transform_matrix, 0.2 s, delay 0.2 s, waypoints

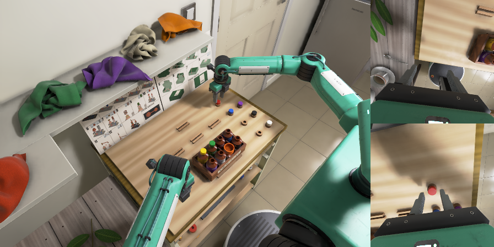R 700 -228 65, 0 0 -100, 1 -100 0, 40. L 407 305 183, 0 0 -100, 1 -100 0, 80. Base. Camera 163 466 953, 47 -40 -79, -68 -74 -3
right matrix: 1.000 0.006 0.002 0.700 0.006 -1.000 -0.002 -0.228 0.002 0.002 -1.000 0.065; gripper: 0.040
left matrix: 1.000 0.007 -0.002 0.407 0.007 -1.000 -0.002 0.305 -0.002 0.002 -1.000 0.183; gripper: 0.080
base: 0.000 0.000 0.000

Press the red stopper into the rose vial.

right matrix: 1.000 0.010 0.002 0.701 0.010 -1.000 -0.001 -0.227 0.002 0.001 -1.000 0.047
left matrix: 1.000 0.012 0.000 0.407 0.012 -1.000 0.000 0.306 0.000 0.000 -1.000 0.183
